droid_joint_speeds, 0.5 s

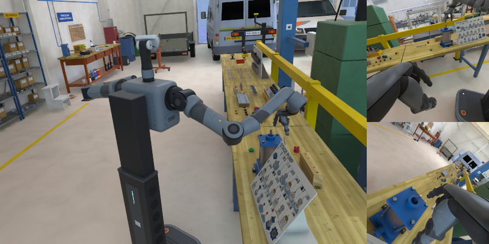R joints -4 62 34 88 94 -94 -60, 437 -581 311, 8 1 -100, 67 74 6, 69, tips 17 -11 122, 29 104 124, 6 44 77, -13 40 67. L joints -39 76 34 118 124 -77 -37, 334 381 283, -33 -27 -91, -65 76 0, 15, tips 17 -24 124, 25 -69 125, 6 -44 75, -13 -40 67. Torso joints 803. Base. Camera -907 -1045 933, 70 60 -38, 63 -77 -7

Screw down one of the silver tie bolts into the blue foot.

[-0.02, 0.00, 0.03, 0.04, -0.02, 0.03, 0.12, 0.54, 0.000, 0.040, -0.007, -0.004, -0.035, -0.003, 0.000, 0.001, -0.003, 0.000, 0.000, 0.000, 0.00, 0.00, 0.00, 0.00, 0.00, 0.00, 0.00, 0.84, 0.000, 0.000, 0.000, 0.000, 0.000, 0.000, 0.000, 0.000, 0.000, 0.000, 0.000, 0.000, 0.000, 0.000, 0.000, 0.000]
